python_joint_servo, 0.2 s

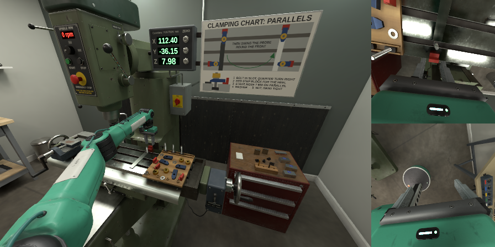R joints 162 71 -124 111 -57 115 -140, 393 -423 380, 0 0 -100, 0 -100 0, 110. L joints 82 53 -75 38 80 -92 -2, 678 680 53, 0 0 -100, -24 97 0, 39. Torso joints 677. Base. Head 32 24. Camera 133 50 552, 77 48 -41, 53 -85 0
right.servo_j([2.826, 1.242, -2.162, 1.929, -0.999, 2.014, -2.440])
right.gripper.move(0.110)
left.servo_j([1.432, 0.923, -1.301, 0.656, 1.393, -1.600, -0.039])
left.gripper.move(0.039)
torso.move(0.677)
base.move(0.000, 0.000, 0.000)
head.move(0.559, 0.417)

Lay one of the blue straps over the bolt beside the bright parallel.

left.servo_j([1.417, 0.982, -1.281, 0.824, 1.397, -1.632, 0.206])
